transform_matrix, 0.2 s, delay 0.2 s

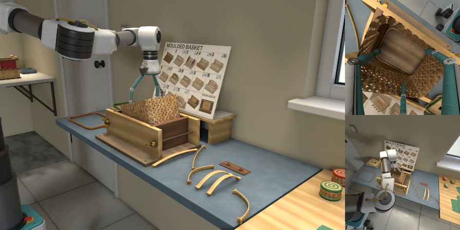R 486 -488 150, -2 -1 -100, 9 100 -1, 145, tips 0 -77 201, 69 41 201, -67 42 201. Base. Camera -347 -1384 483, 70 65 -28, 68 -73 0
matrix: -0.995 0.093 -0.022 0.486 0.093 0.996 -0.010 -0.488 0.021 -0.012 -1.000 0.150; gripper: 0.145; thumb: 0.000 -0.077 0.201; index: 0.069 0.041 0.201; middle: -0.067 0.042 0.201
base: 0.000 0.000 0.000

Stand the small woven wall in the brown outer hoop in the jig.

matrix: -0.993 0.110 -0.037 0.484 0.110 0.994 -0.017 -0.499 0.035 -0.021 -0.999 0.158; gripper: 0.175; thumb: 0.000 -0.094 0.196; index: 0.117 0.046 0.182; middle: -0.119 0.044 0.181
